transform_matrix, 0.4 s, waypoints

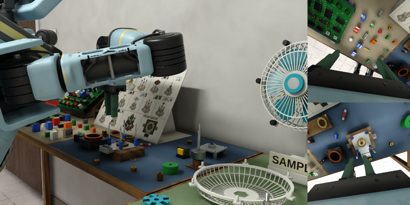R 405 -122 144, 0 0 -100, -11 -99 0, 27. L 402 333 171, 0 1 -100, 35 -94 -1, 110. Base. Camera -241 -1059 371, 65 74 -17, 75 -66 1
right matrix: 0.994 -0.108 0.001 0.405 -0.108 -0.994 -0.003 -0.122 0.001 0.002 -1.000 0.144; gripper: 0.027
left matrix: 0.938 0.346 0.000 0.402 0.346 -0.938 0.005 0.333 0.002 -0.005 -1.000 0.171; gripper: 0.110
base: 0.000 0.000 0.000

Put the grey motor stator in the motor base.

right matrix: 0.992 -0.128 0.004 0.407 -0.128 -0.992 -0.002 -0.030 0.004 0.001 -1.000 0.114; gripper: 0.088
left matrix: 0.938 0.346 0.000 0.401 0.346 -0.938 0.005 0.333 0.001 -0.004 -1.000 0.171
base: -0.001 0.000 0.000
